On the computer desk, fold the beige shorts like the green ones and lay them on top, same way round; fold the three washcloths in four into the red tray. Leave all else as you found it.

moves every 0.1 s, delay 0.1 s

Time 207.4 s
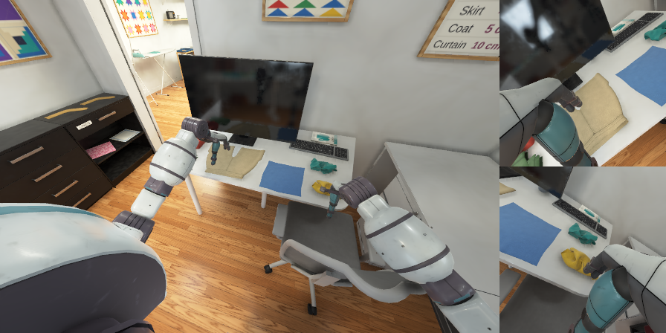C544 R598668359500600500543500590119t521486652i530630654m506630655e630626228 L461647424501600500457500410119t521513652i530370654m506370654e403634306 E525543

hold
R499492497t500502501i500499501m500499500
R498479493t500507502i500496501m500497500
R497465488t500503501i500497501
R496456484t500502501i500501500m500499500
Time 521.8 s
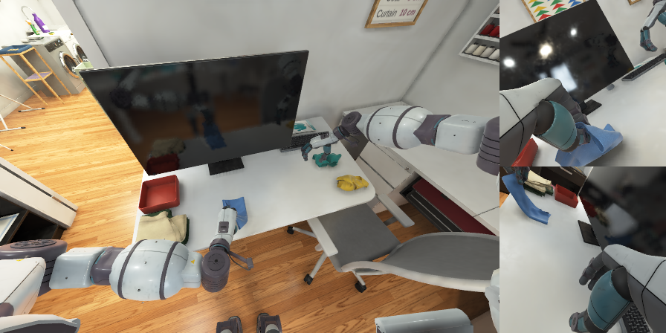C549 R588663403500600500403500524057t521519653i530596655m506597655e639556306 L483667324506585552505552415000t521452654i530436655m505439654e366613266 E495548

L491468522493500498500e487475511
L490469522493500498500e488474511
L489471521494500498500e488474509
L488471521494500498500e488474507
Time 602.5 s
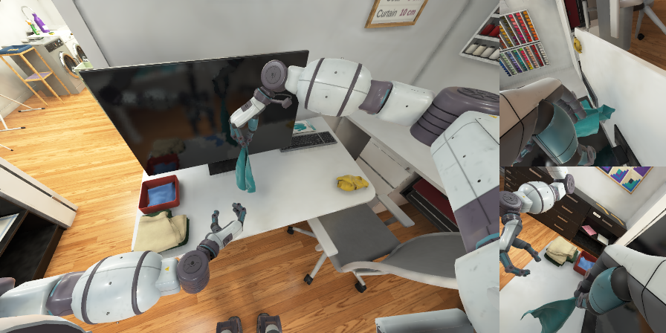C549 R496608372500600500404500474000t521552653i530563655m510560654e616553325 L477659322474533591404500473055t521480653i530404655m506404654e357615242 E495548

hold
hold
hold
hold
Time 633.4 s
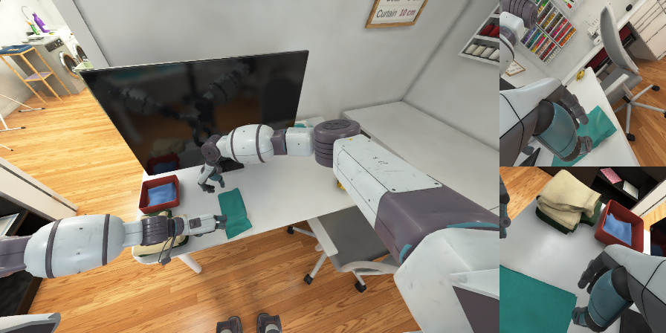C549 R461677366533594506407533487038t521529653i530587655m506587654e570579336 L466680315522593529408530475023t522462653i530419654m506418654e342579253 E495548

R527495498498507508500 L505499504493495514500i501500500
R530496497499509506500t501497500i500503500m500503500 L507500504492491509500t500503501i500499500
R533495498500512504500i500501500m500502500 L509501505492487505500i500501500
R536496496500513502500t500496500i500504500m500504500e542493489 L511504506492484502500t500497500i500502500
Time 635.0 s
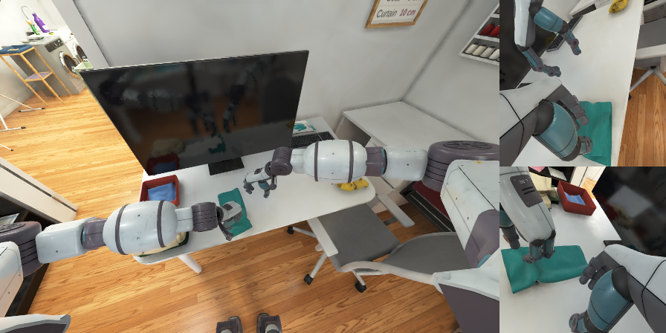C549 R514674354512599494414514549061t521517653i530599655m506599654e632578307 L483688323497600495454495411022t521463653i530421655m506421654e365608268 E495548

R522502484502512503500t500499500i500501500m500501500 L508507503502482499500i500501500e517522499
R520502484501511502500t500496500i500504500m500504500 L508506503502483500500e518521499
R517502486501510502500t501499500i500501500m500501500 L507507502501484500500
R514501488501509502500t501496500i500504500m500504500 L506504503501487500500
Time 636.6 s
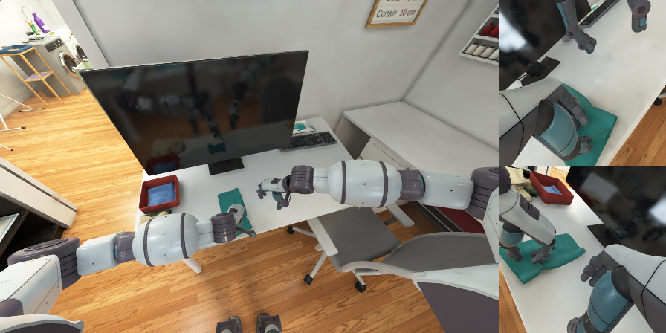C549 R526674345505600495428507569075t521510653i530606655m505606654e644581293 L488696326499600498490498401020t521462653i530422655m506421654e375622266 E495548

L500503491e498500499
L499503488
L499503486
L499503484
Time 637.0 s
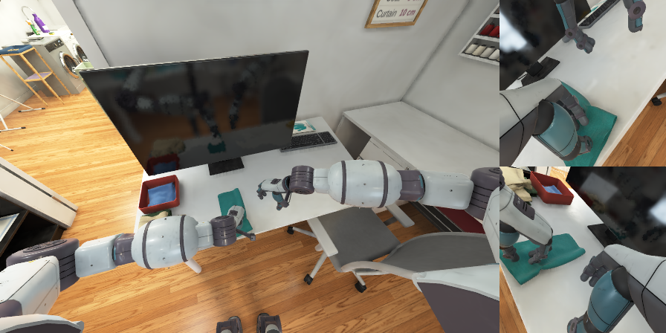C549 R526675344505600495428507569075t521510653i530606655m505606654e644581292 L488696322500600498490498401021t521462653i530422655m506421654e374622264 E495548

L498503483
L498503482
L498503482
L499503483
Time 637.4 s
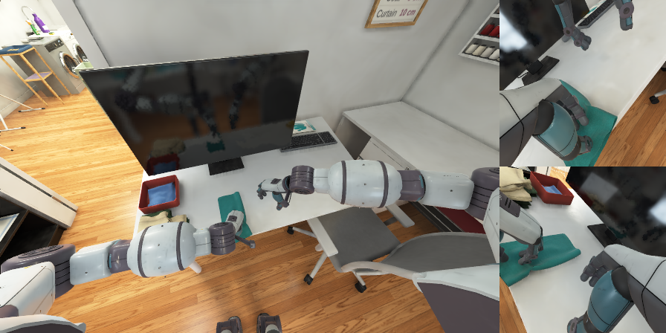C549 R526674344505600495428507569075t521510653i530606655m505606654e644581292 L487696316500600498490498401021t521462653i530422655m506421654e373623261 E495548

L499503484e498500495
L499503485
L498503488
L499503490i499500499
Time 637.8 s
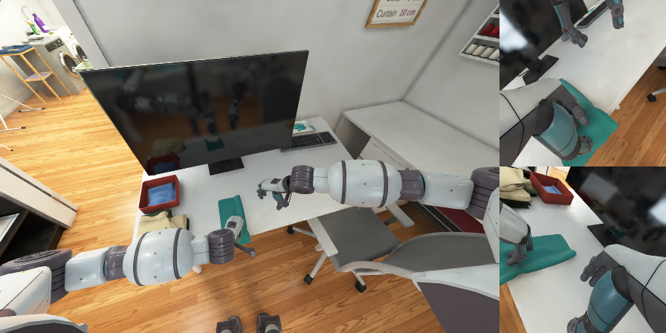C549 R525674345505600495428507569075t521510653i530606655m505606654e644581293 L487696311500600498490498401021t521462653i530422655m506421654e372623259 E495548

hold
hold
L499503499
Li500500501
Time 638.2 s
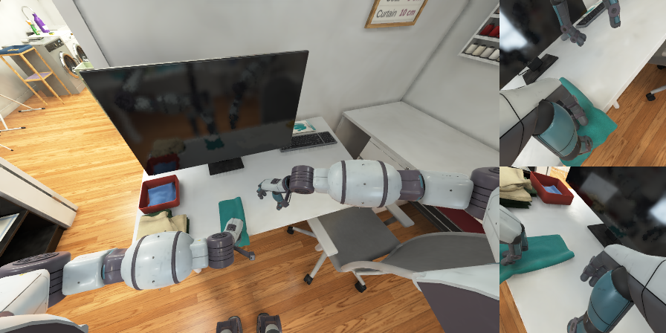C549 R525675345505600495428507569075t521510653i530606655m505606654e644581293 L487696309500600498490498401021t521463653i529422654m506421654e372624258 E495548

Lm500500501
Li501500501
Lm500501501
hold
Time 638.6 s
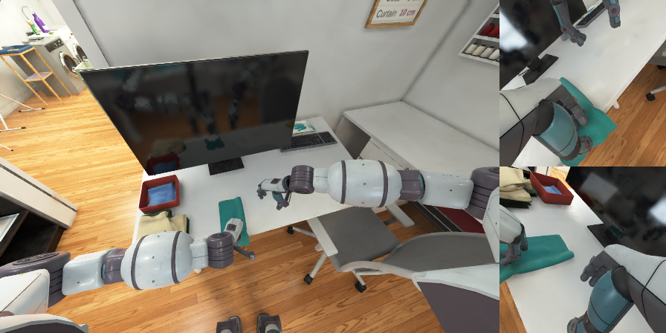C549 R525675345505600495428507569075t521510653i530606655m505606654e644581293 L487696309500600498490498401020t521463653i530422655m506421655e372624258 E495548

hold
R499502494502501502500 L499500497501500500500t500502500i500497500m500497500
R496504486504503504500t500499500 L499497496503501500500
R494507478506504505500 L498493494505501500500t500505500i500494500m499493500
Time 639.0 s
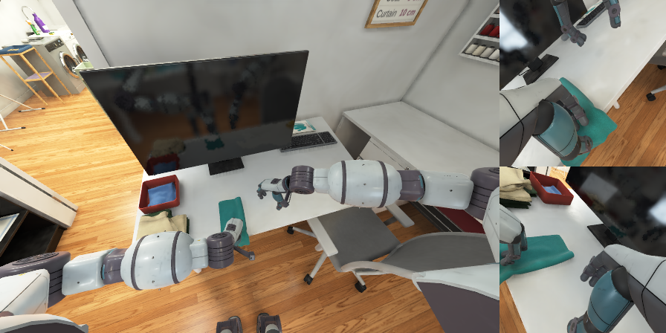C549 R525675343504600496428505570075t521510653i530606655m505606654e646583290 L487696308500600499490499401022t521463653i530421655m506421655e371624256 E495548

R493507474508504507500i500501500m500501500 L497490494507502499500t500501500i500498500m500498500
R492509471509505508500t500499500 L497491493508502499500t500504500i500497500m500497500
R491510470509505509500e508523469 L496493493509502499500t500501500i500499500
R490510470510504509500e506523470 L496496492510502499500t500505500i500496500m500496500
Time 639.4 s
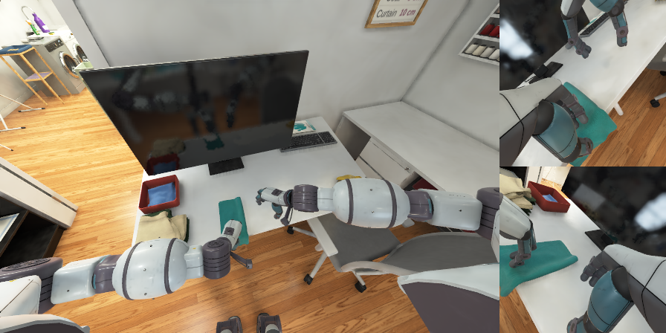C549 R522678333494600507433491574077t521509653i530607655m505607654e649592279 L486692307501600509487509401029t521467653i530417655m506417655e368623252 E495548

R492510473510503509500e506523468 L494498491512502498500t500501500i500499500m500499500
R492511473510501508500 L494501489513502498500t500504500i500496500m500497500e490500481
R492510474510500508500t500499500i500501500m500501500 L492502489514501498500t500501500i500499500m500499500e490499480
R492510476510500509500 L492503488514502498500t500505500i500496500m500496500
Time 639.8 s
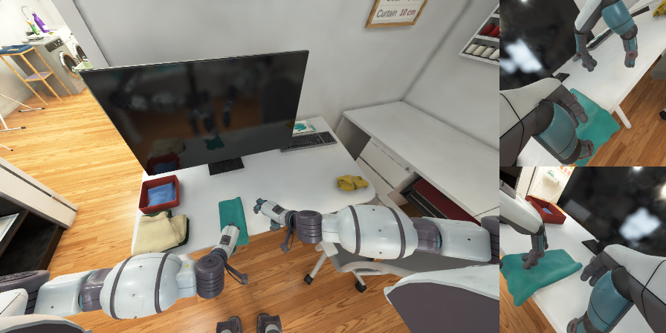C549 R518681322483596521438473573078t521509653i530607655m505607654e651600266 L483691303503597526485526405036t521470653i530414655m506414655e364622244 E495548

R493512477510500509500 L492503488514502497500t500501500i500499500m500499500
R492513478510500508500 L492504489514502497500t500504500i500496500m500496500
R491513479510500508500 L492504491514502498500t500501500i500499500m500499500
R490515482510500509500 L492505493514501498500t500505500i500496500m500496500
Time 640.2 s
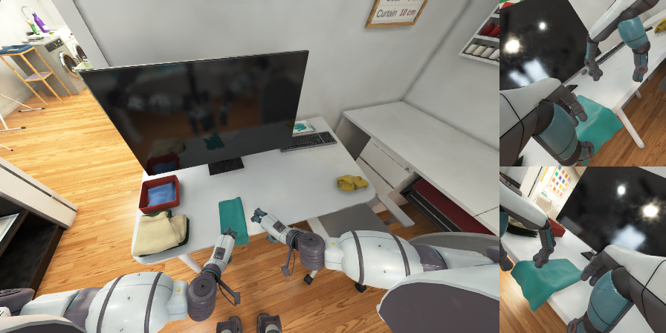C549 R514685314472590534442456569079t521508653i530608655m505608654e650610252 L480692300508589544484545412042t521473653i530410655m506411655e361622236 E495548

R490518484511500509500e490525468 L493507493514501497500t500507500i500494500m500494500
R489521486511499509500 L494511495514501497500t500510500i500491500m500490500
R488524487511498509500 L495516496514501498500t501511500i500489500m500489500e505507494
R488527488510498509500 L496520496513501498500t501512500i500489500m500489500
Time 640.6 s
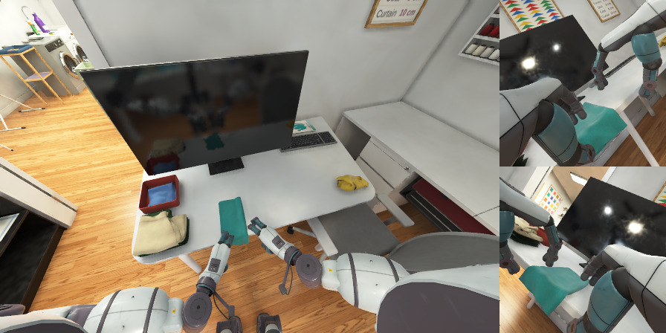C549 R509692309460580546448440560079t521508653i530608655m505608654e646620241 L478695299511579560485561423058t521481653i530403655m506403655e361624231 E495548

R489526490509499508500 L496521497512501498500t500510500i500491500m500491500
R490522493508499507500 L496518499510501498500
R492517495506499505500 L498515499507501498500t500503500
R495510498 L499509499504500499500
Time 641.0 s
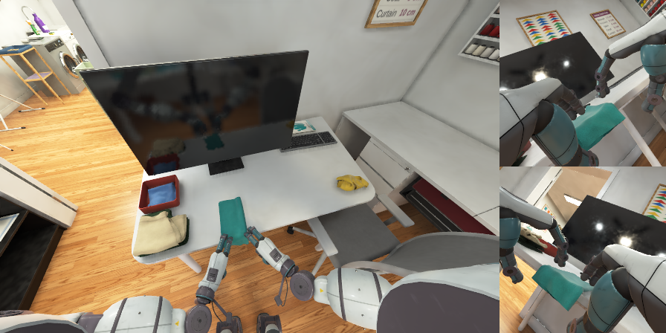C549 R505702305451569554454427551079t521508653i530608655m505608654e639628238 L476702298515568572486573434079t521492653i530393655m506392655e365628230 E495548

R498504500501500501500
hold
hold
hold
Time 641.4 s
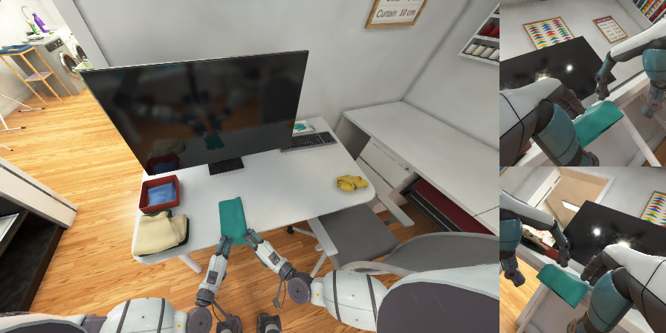C549 R504703304450567555455426550079t521508653i530608655m505608654e638629238 L476703298515566574486575435080t521493653i530392655m506392655e366629229 E495548

hold
R500499500
R500498499
R500498499
hold
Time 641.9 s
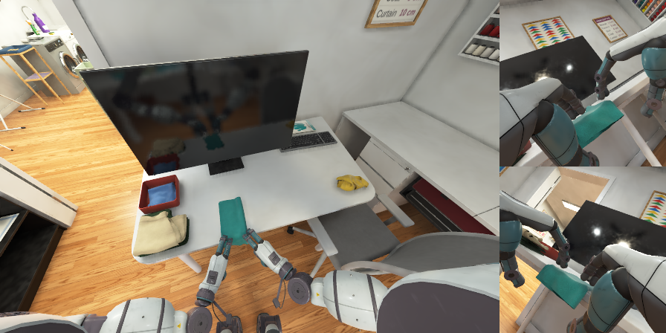C549 R504703304450567555455426550079t521508653i530608655m505608654e638628238 L476703298515566573486575435080t521493653i530392655m506392655e366629229 E495548

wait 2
L500500502t500502500i500497500m500497500
L500500504t500501500i500498500m500499500
L500500505t500504500i500495500m500496500
L500501505t500505500i500495500m500495500
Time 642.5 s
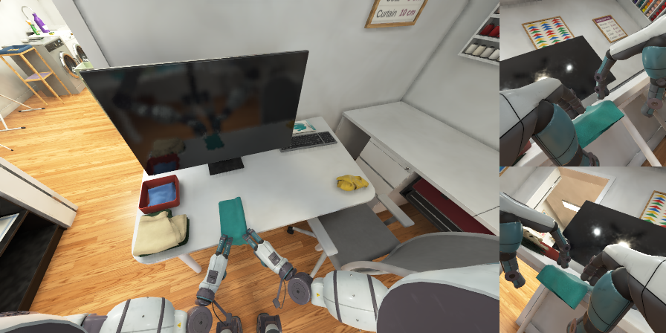C549 R504703304450567555455426550079t521508653i530608655m505608654e638628238 L476703299515566573486575435083t521494653i530390655m506390655e366629230 E495548

L501500508
L502500512
L502500518
L502501522e503500513
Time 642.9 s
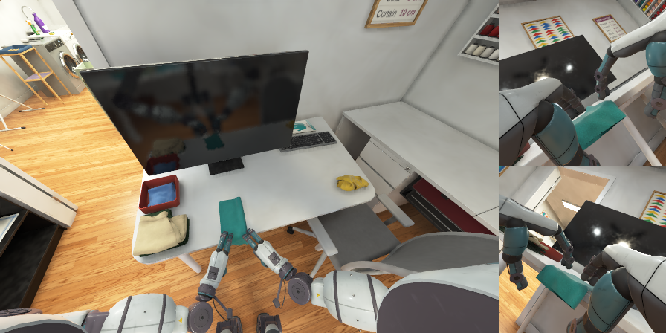C549 R504703304450567555455426550079t521508653i530608655m505608654e638628238 L477703303515566574486575435092t521498653i530386655m505386655e367629232 E495548

L502500525
L502499525
L502500522
L501499518t500498500i500501500m500501500
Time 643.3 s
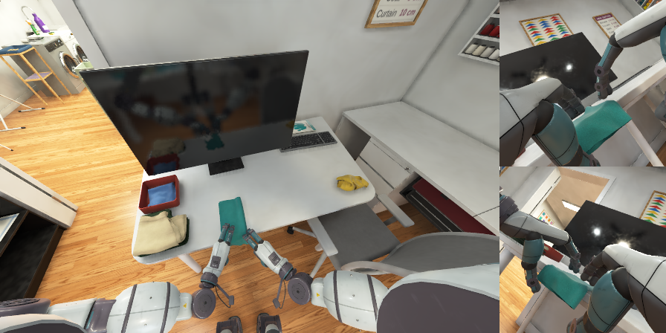C549 R504703304450567555455426550079t521508653i530608655m505608654e638628238 L477703312515566573486575435092t521498653i530386655m505386655e368629236 E495548

L500498510t500497500
L500497501t500487501i499507501m500504500
L500496497t500498500i500502500m500502500
L500496496t500497500i500503500m500505500
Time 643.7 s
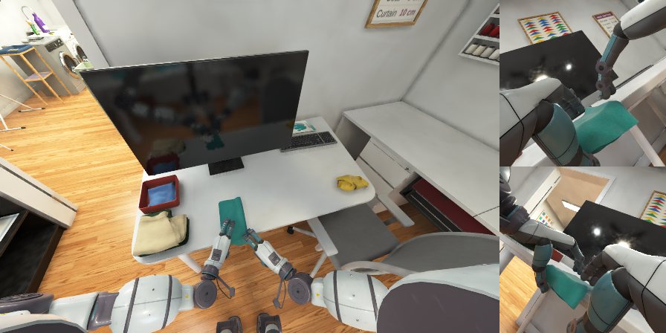C549 R504703304450567555455426550079t521508653i530608655m505608654e638628238 L478702316515566573486575435083t521491654i530389655m506388655e368629237 E495548

L500496497t500499499i500501499m500505499
Rt500499500i500501500m500501500 L500496496i500504500
R500500501t500497500i500502500m500502500 L500497495t500497500i500504500m500505500
R499500501t500499500i500501500m500501500 L500498493t500495500i500505500m500505500
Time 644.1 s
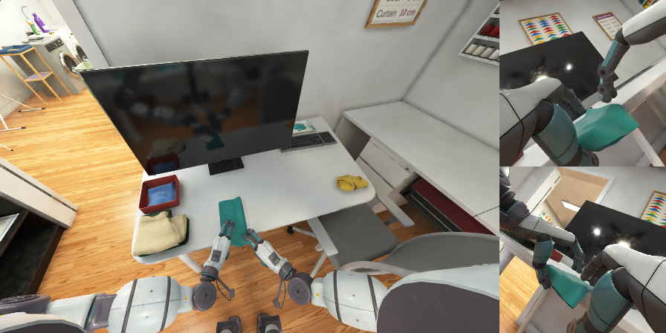C549 R504703304450567555455426550080t521508653i530608655m505608654e638628238 L477701314515566573486575435077t521490653i530392655m506393654e367628236 E495548

R499500501t500496500i500504500m500504500 L501499493i500504500m500505500
R499500501t500499500i500501500m500501500 L501499493t500496500i500505500m500505500e499499501
R499500502t500495500i500504500m500504500 L501499493t500496500i500505500m500505500
Rt500499500i500501500m500501500 L500499493t500496500i500506500m500505500
